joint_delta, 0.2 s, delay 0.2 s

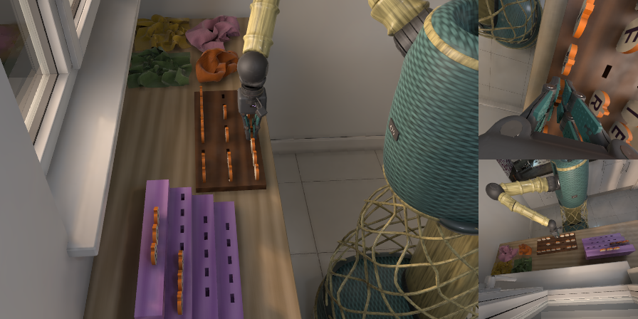R joints 133 48 25 134 -89 -50 161, 517 -266 50, 0 0 -100, 100 -2 0, 7. Torso joints 663. Camera 669 877 1026, -7 -72 -69, -100 9 1

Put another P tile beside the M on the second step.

R544512506508546472472493 T501
